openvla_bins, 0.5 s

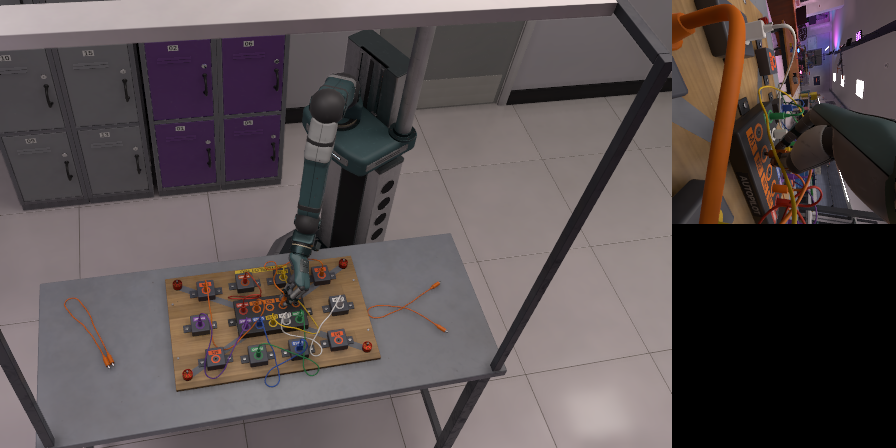R -149 221 2114, -59 74 32, 41 62 -67, 0, tips 13 36 125, 17 58 126, 7 45 63. Base. Camera 1846, 10 -63 -77

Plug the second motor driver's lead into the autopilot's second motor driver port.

127 129 129 128 128 128 0 129 138 123 130 119 123 128 128 128 128 128 128
